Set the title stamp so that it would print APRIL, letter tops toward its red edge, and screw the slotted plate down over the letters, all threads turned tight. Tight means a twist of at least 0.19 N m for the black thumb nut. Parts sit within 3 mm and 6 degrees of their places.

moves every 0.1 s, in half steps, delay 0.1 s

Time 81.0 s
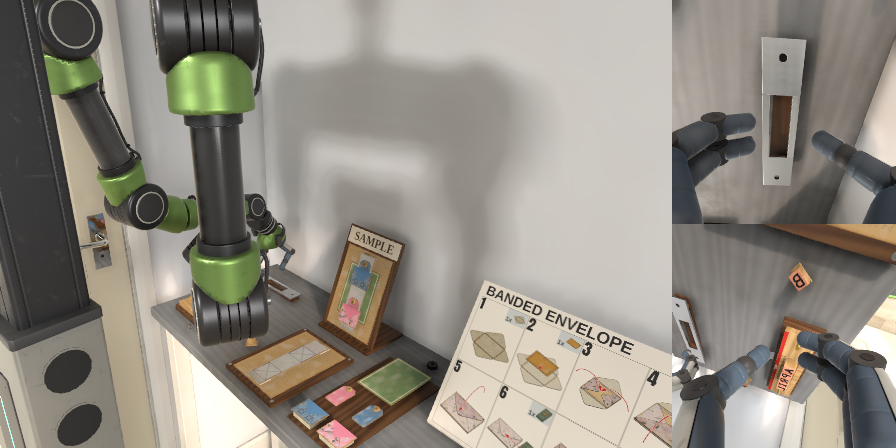C521 R435655522494594534451527417025t500478646i512521646m488520647e456593408 L450671590500600500576500565047t500533630i512468631m488468631e388589512

L500504500
hold
hold
hold
L496512494500496502500
L494526492500494502500t500499500i500501500m500501500
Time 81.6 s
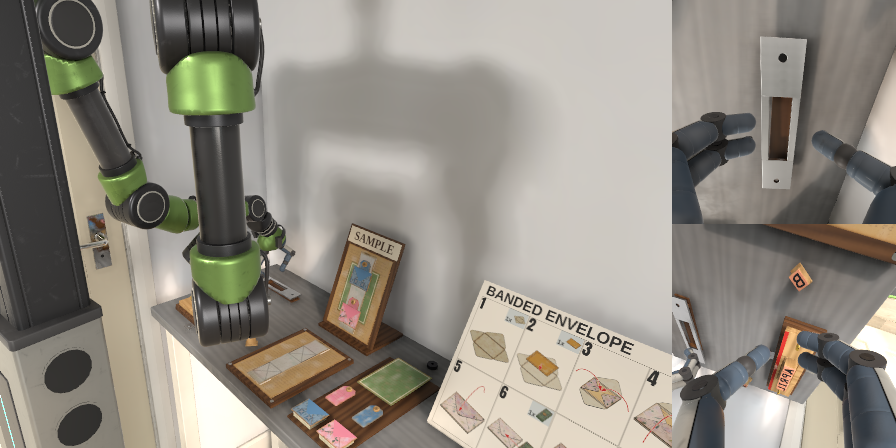C521 R435655522494594534451527417025t500478646i512521646m488520647e456593408 L449672590500600500575500566047t500533630i512468631m488468631e388589512

L494534492500494500500
L496532496500496500500
L498520498
L500508498
hold
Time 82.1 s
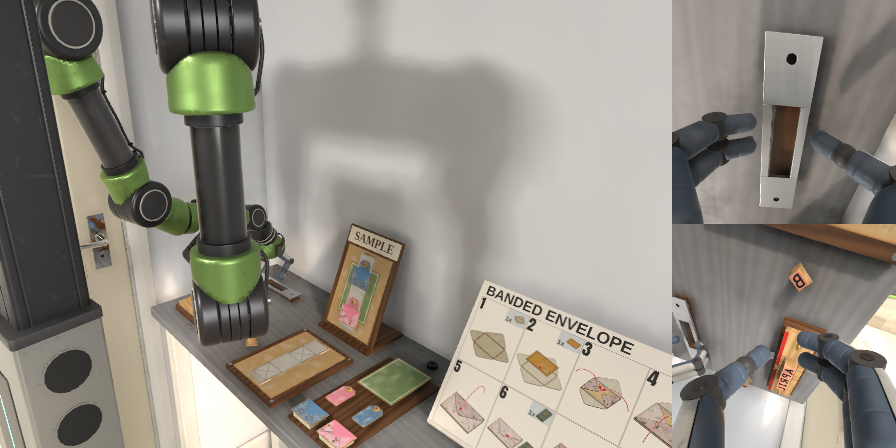C521 R435655523494594534451527417025t500478646i512521646m488520647e456593408 L449678589499600500573500568046t500532630i512469631m488469631e389589513

Lt500496500i500504500m500504500
Lt500488500i500512500m500512500
Lt500488500i500512500m500512500
Lt500488500i500512500m500512500
Lt500498499i500501499m500501499
